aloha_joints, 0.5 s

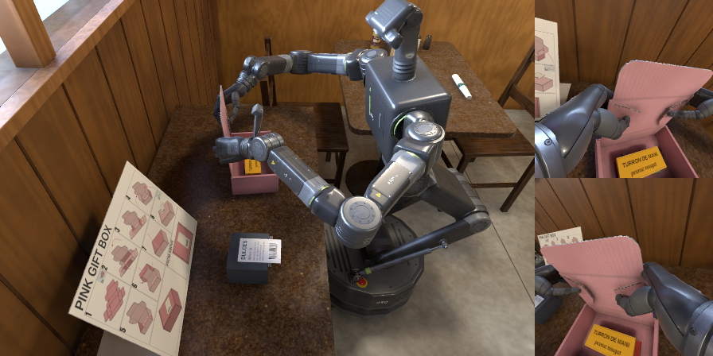R joints 78 45 -57 102 72 -48 70, 596 -69 182, 0 79 -61, 100 0 0, 5, tips 19 41 122, 27 61 125, 3 61 124, -14 62 121, -27 65 109. L joints 91 47 -75 104 70 -40 81, 595 58 182, 3 -78 -62, -100 -3 0, 2, tips 16 -43 120, 19 -60 124, 4 -61 124, -12 -60 122, -27 -61 109. Torso joints 172. Base. Camera 544 960 899, -5 -72 -70, -100 8 0
[1.580, 0.824, -1.309, 1.807, 1.227, -0.697, 1.422, 0.02, 0.016, -0.043, 0.120, 0.019, -0.060, 0.124, 0.004, -0.061, 0.124, -0.012, -0.060, 0.122, -0.027, -0.061, 0.109, 1.358, 0.782, -1.003, 1.780, 1.261, -0.837, 1.224, 0.05, 0.019, 0.041, 0.122, 0.027, 0.061, 0.125, 0.003, 0.061, 0.124, -0.014, 0.062, 0.121, -0.027, 0.065, 0.109, 0.172, 0.000, 0.000, 0.000]

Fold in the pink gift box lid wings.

[1.582, 0.810, -1.312, 1.772, 1.294, -0.684, 1.339, 0.00, 0.021, -0.071, 0.104, 0.020, -0.040, 0.115, 0.004, -0.053, 0.120, -0.012, -0.056, 0.120, -0.027, -0.059, 0.109, 1.360, 0.789, -1.004, 1.794, 1.261, -0.846, 1.228, 0.00, 0.018, 0.069, 0.107, 0.020, 0.040, 0.116, 0.004, 0.051, 0.119, -0.012, 0.058, 0.120, -0.027, 0.064, 0.109, 0.172, 0.000, 0.000, 0.000]
